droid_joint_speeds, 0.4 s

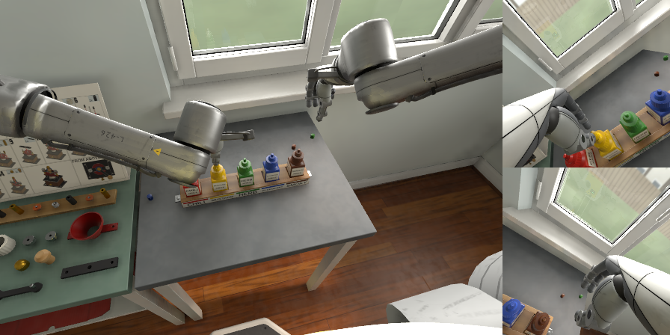R joints 101 81 -118 132 44 -54 97, 597 -300 252, 0 0 -100, 99 -12 0, 41, tips 14 22 134, 26 79 135, 7 80 135, -11 43 71. L joints 89 34 -102 121 42 -78 118, 573 -23 161, 0 0 -100, -100 0 0, 2, tips 16 -38 134, 17 -64 136, 6 -47 80, -11 -44 71. Torso joints 714. Base. Head -13 51. Camera 130 -19 656, 61 -14 -78, -23 -97 0

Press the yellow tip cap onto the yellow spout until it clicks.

[0.00, 0.00, 0.00, 0.00, 0.00, 0.00, 0.00, 0.60, 0.000, 0.000, 0.000, 0.000, 0.000, 0.000, 0.000, 0.000, 0.000, 0.000, 0.000, 0.000, 0.01, -0.01, -0.04, 0.00, -0.02, 0.02, 0.03, 1.00, 0.003, -0.014, 0.000, 0.003, 0.015, 0.000, 0.000, 0.000, 0.000, 0.000, 0.000, 0.000, 0.001, 0.000, 0.000, 0.000, 0.00, 0.00]
